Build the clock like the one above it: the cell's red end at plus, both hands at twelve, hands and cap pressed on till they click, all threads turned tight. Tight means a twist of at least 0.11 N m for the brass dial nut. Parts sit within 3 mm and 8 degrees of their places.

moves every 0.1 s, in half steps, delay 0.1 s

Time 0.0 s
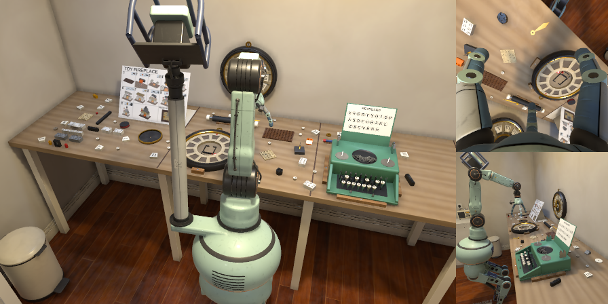C537 R524706579500600499402500521142t500418647i571541647m429541647e511613499

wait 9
R500502500t500501500i499500500m501500500
R500510500t500512500i490494500m510494500
R500520500
R500526500t500511500i491495500m509495500
R500524500503500500500t500507499i491495499m509495499
R500514500t500506500i491495500m509495500
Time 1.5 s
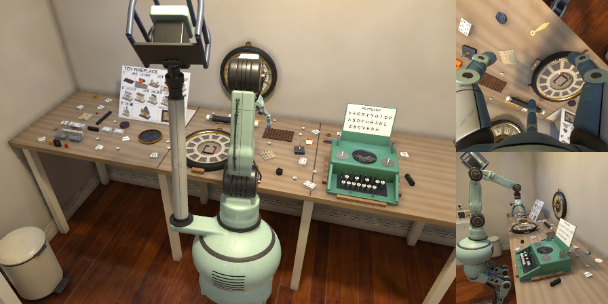C537 R524710579500600499402500521124t500430647i561535647m439535647e511613500

Rt500505500i491495500m509495500
R500500500t500506500i490494500m510494500
Rt500507500i490494500m510494500
Rt500508500i490494500m510494500
Rt500508500i490494499m510494499
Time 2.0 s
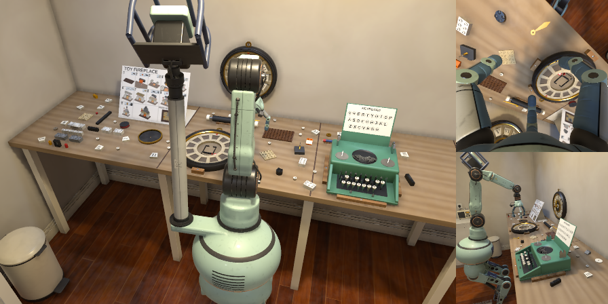C537 R524712579500600500402500521097t500439647i547527647m453527647e511613500

Rt500508500i490494495m510494495
Rt500508500i490494491m510494491 B501500500
Rt500508500i489493487m511493487 B509503497
Rt500511495i490494490m510494490 B522508492
Rt500512491i490495494m510495494 B537513487
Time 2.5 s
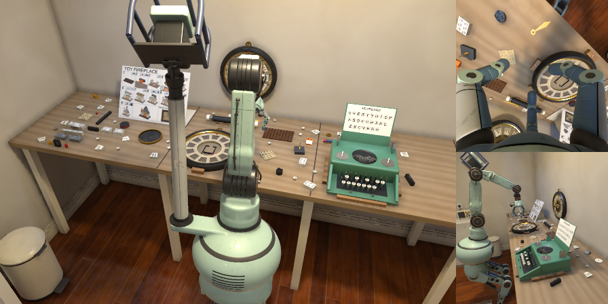C537 R524711579500600501402500521064t500451647i531518639m469518639e511613502

Rt500512489i497499498m503499498 B547516484
Rt500513490i496498499m504498499 B551517483
Rt500510494 B547515485
Rt500507497 B538513487
Rt500503501i496498498m504498498 B523508492
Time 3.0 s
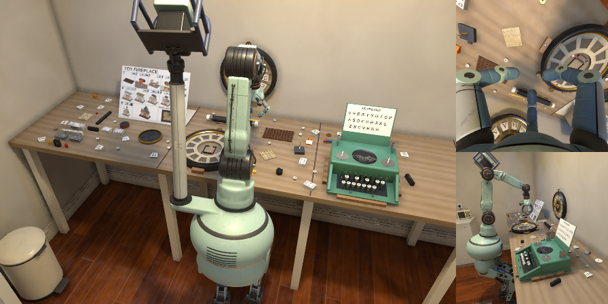C537 R526712604500600500404500527038t500471634i523513633m477513633e509613526

Rt500492503i499500500m501500500
Rt500498499
R501498493500500500500t500503498
R500500500
hold
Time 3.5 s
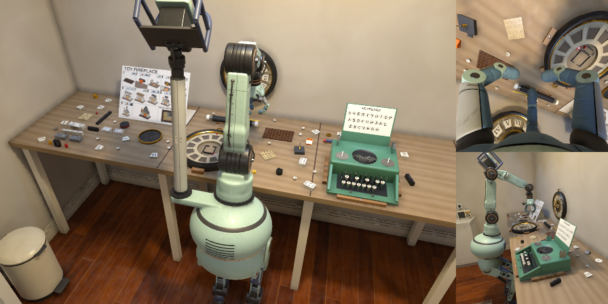C537 R527712609500600500404500528035t500472633i521513632m479513632e509613532

hold
hold
R516506501500508500500
R536516506500516500500
R565528509500528500500
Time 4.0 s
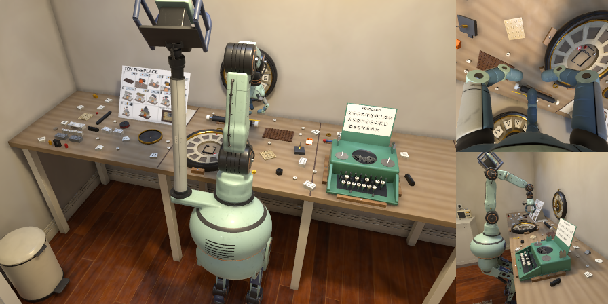C537 R529713610500600500405500532033t500475633i521513632m479513632e509614534

R590536512500540500500
R607542514500546500500
R612546514500548500500m499500500
R615548514501550499500
R615548514500552497500
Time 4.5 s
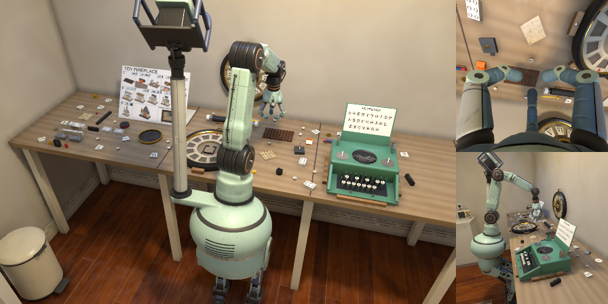C537 R555723614499600500424499565033t500475633i521513632m479513632e519619550

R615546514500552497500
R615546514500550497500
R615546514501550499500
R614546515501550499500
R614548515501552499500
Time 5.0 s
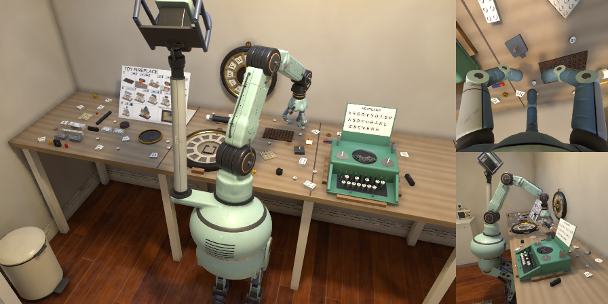C537 R583735617499600500458500591034t500475633i521513632m478513632e533628561

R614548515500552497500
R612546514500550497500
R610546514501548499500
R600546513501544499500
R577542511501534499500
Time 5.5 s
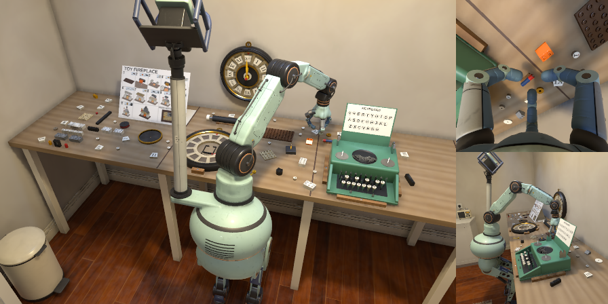C537 R616749621499600500509500600034t500475633i521513632m478513632e557651572

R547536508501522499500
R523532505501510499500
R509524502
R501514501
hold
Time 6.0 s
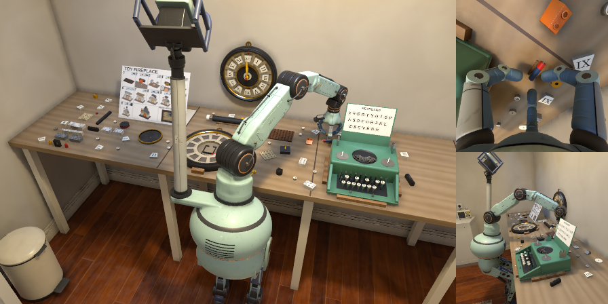C537 R625757623499600500522500597034t500475633i521513632m478513632e563659574

hold
R500500500
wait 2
R502508504500502500500
R503518508
R508530512499502499500
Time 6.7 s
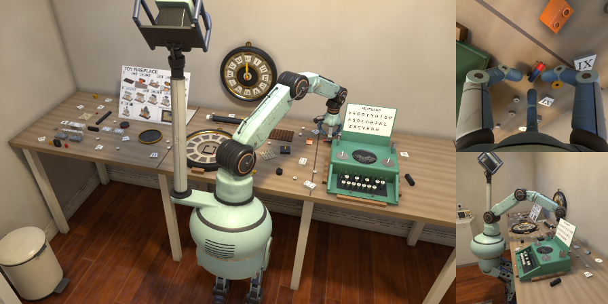C537 R625759624500600500523500597034t500475633i521513632m478513632e563660574

R509536517
R508536512501502499500t500502499i497498499m503498499
R505530507t500502500i499499500m502499500
R502520504t500502499i498498499m502498499
R500512503500500500500t500499500i501500500m500500501
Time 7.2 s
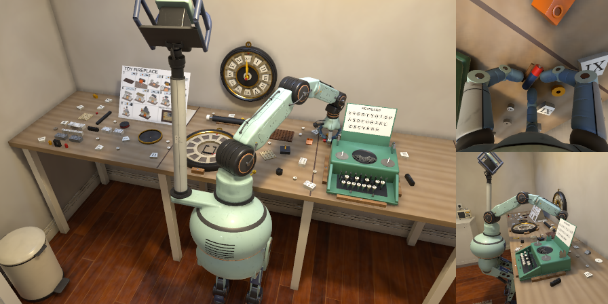C537 R627767626500600500524500597030t500477632i520512632m480512632e566667577

R500506500t500501499i498498499m502499499
Rt500503499i495497498m505497498
Rt500505498i494497497m506497497
Rt500503500i497498499m503498499
Rt500503499i497498499m503498499
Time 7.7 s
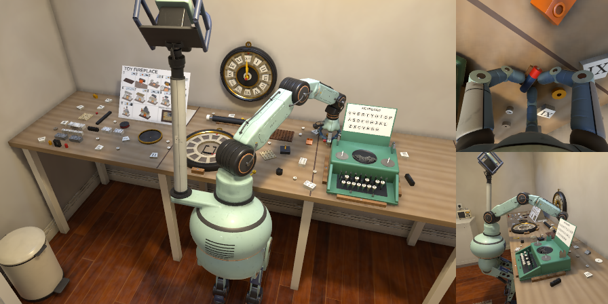C537 R627768626500600500524500597022t500479631i515509630m484509630e566667577

hold
Rt500504499i497498499m503498499
Rt500504499i497498499m503498499
Ri497497499
Rt500504498i497497499m503498499
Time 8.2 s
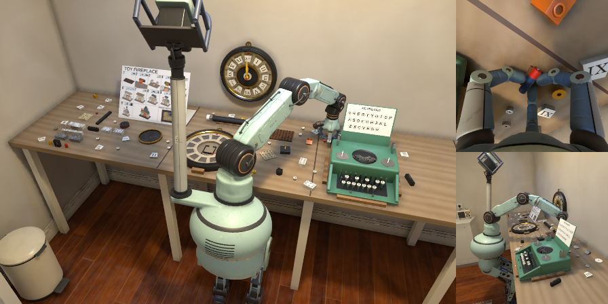C537 R627768626500600500524500597017t500481632i513509629m487508629e566667577

Rt500505498m502498500
Ri498498500
hold
Ri498497500m501498500
Rt500505498
hold
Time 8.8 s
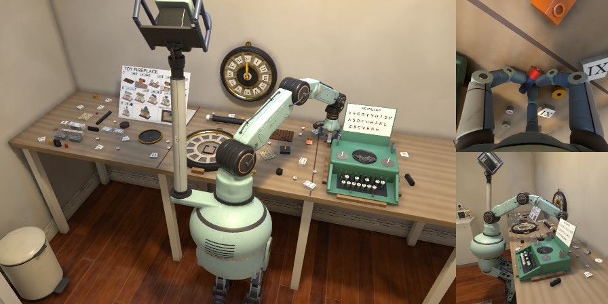C537 R627768626500600500524500597013t500482632i510508630m489508630e566667577

hold
hold
R500500500
R500498500
R500486500
R500470500m501497499
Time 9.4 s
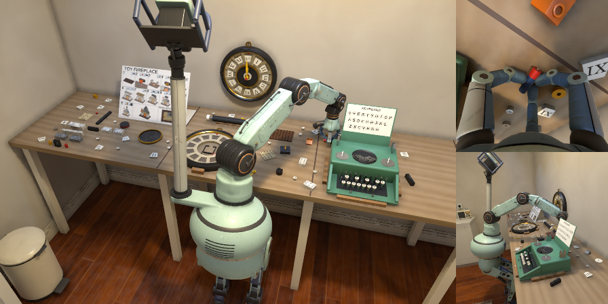C537 R627767626500600500524500597013t500482632i510508630m489508630e566667577

R497452500500498500500
R487440499500494500500
R463442493500478500500
R433454487500462500500
R403468484497446500500
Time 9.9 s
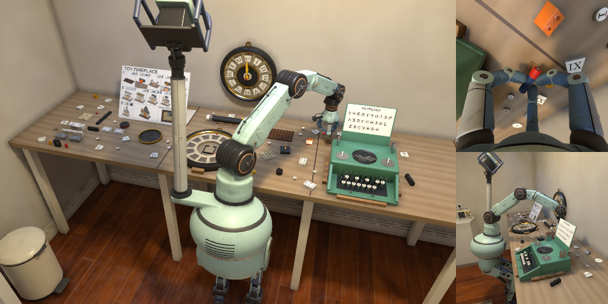C537 R619753625501600501509499600013t500482632i510508630m489508630e558654574

R385476481497434500500
R376484478499430501500
R375490477499428501500
R375494477499428501500
R373498478499428501500
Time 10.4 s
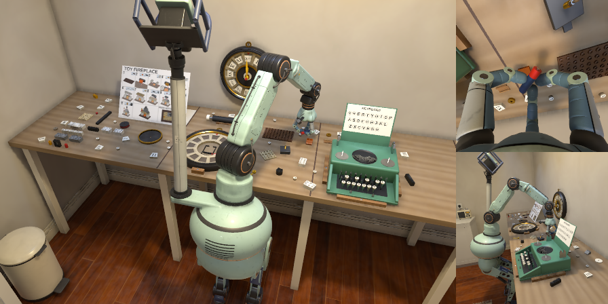C537 R586749619501600500447500585013t500482632i510508630m489508630e538634567

R373500478499428501500
R375502480499428501500
R373504478499428501500
R372506477499428501500
R373506478499428501500
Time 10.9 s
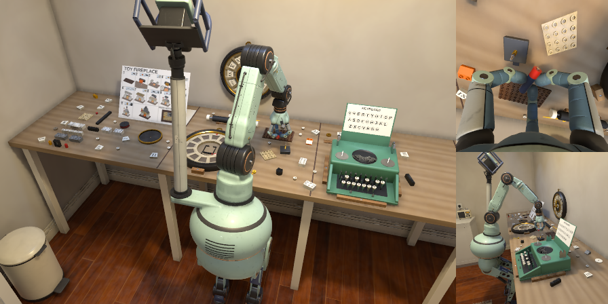C537 R552750612501600500405501532013t500482632i510508630m489508630e522624560

R373506478499428501500
R373506478499428501500
R375506480499430501500
R372506480500428503500
R373506481500430503500
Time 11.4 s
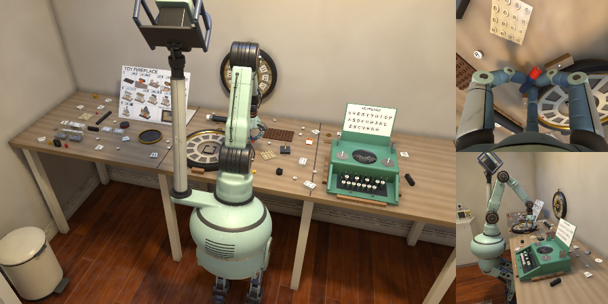C537 R521751607501600500404501472013t500482632i510508630m489508630e513620554

R373504484500430503500
R372506485499430501500
R372506483499430501500
R376506481500432503500
R387510478500436503500
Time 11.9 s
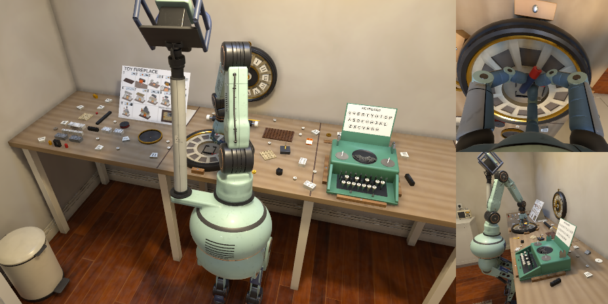C537 R487753601501600500442500418013t500482632i510508630m489508630e505619553

R406516478500446503500
R439522487500466503500
R469528496499484501500
R489524500
R496516502
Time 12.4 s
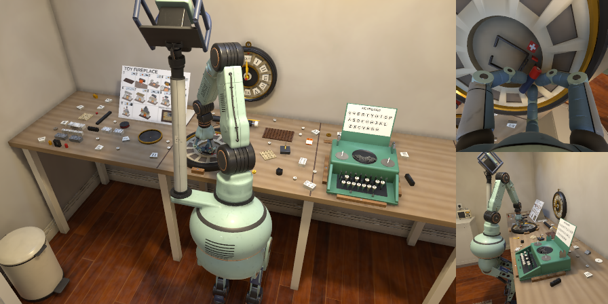C537 R470758597500600500474500403013t500482632i510508630m489508630e497622558

R501508501
R501502501501500501500
R500500500
hold
hold
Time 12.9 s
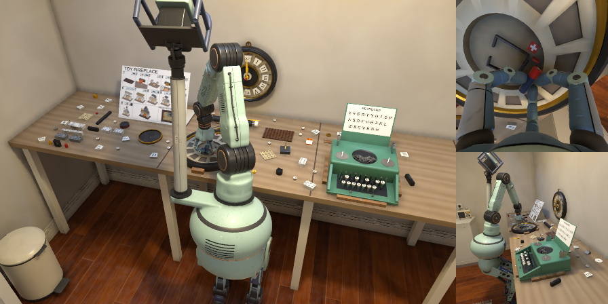C537 R470760597500600500474500403013t500482632i510508630m489508630e496623560

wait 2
R500506503
R502512504
R502518504
R502518504
R500514503
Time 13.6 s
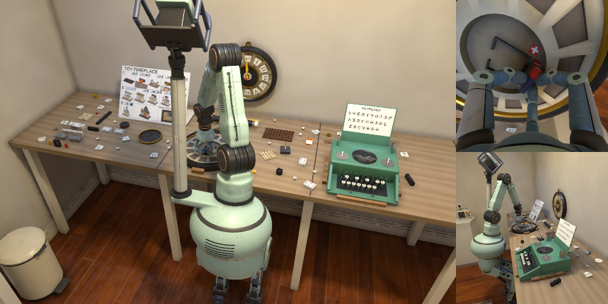C537 R470762598500600500474500403013t500482632i510508630m489508630e496624562

R499508501t500503498i499498499m501499499
R500504500t500501500i500499500m500499500
Rt500499500i501501500m499501500
Rt500497500i503501500m497501500
hold
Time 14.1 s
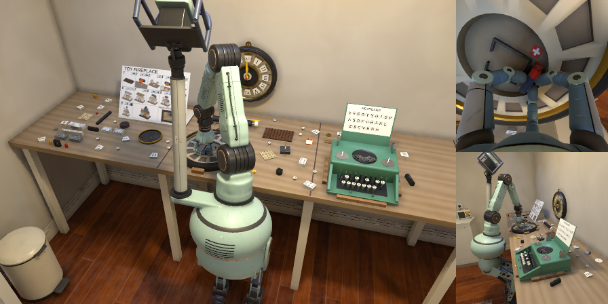C537 R470764598500600500474500403015t500481633i510508630m489508630e495625564

hold
R500500500t500501500
R500496500t500501500
R500490500i501501501
R499484504
R496482507i502501501m498501501
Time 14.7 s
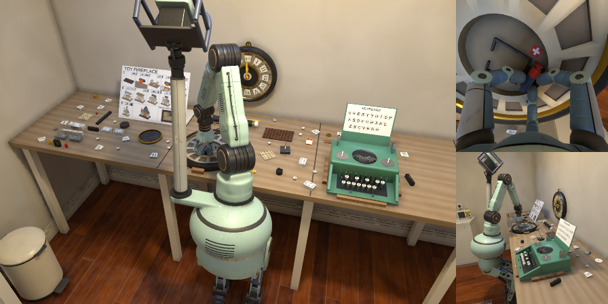C537 R470762598500600500474500403018t500480632i513509630m486509630e495624563

R496486507i503501502m498501502
R496492507499500499500i503500502m497501502
R497496506i503500501
hold
Ri501500500
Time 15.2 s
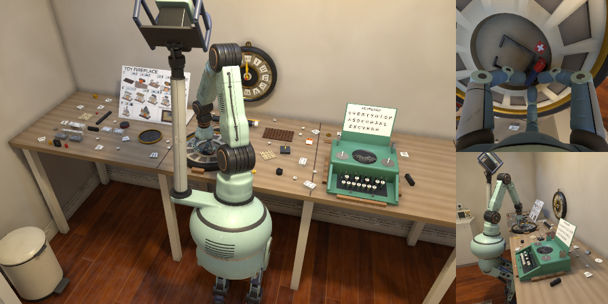C537 R469760600500600500474500403022t500480632i516510632m484510632e496624562

hold
Rt500505500i496498500m504498500
hold
hold
Rt500504500i496498500m504497500
Rt500504500i496498500
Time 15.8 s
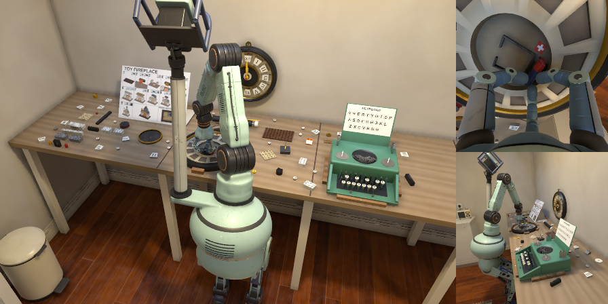C537 R469760600500600500474500403014t500485632i513508632m487508632e496624562

Ri496498500m504498500
Rt500504500i496497500m504498500
Rt500504500i496497500m504498500
Rt500504500i496497500m504498500
Rt500504500i496498500m504497500
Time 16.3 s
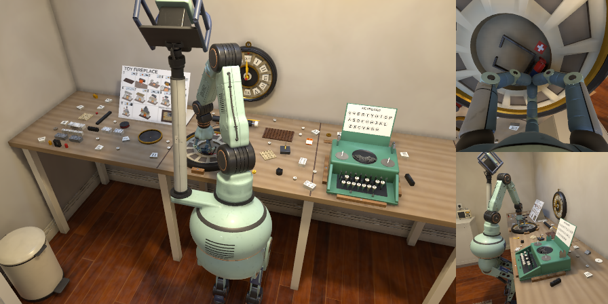C537 R469760600500600500474500403002t500491632i508504633m492505632e496624562

Rt500505500i496498500m504497500
R500504500t500502499i496498498m503498498
R500508500t500503498i495497497m504498497
R500514500t500504497m504497496
R500520500t500504498i495497497
R500522500
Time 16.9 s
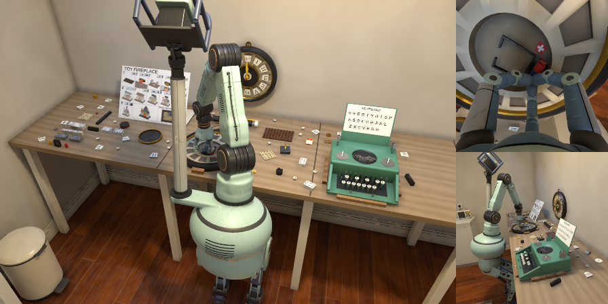C537 R469761600500600500474500403000t500492633i507504633m493504633e495625563

R500524500t500507495i490494493m509495493
R500522500t500515488i480489482m519489482
R500524500t500521482i474484471m525485472
Rt500521482i473484471m526485472
Rt500521483i474485472
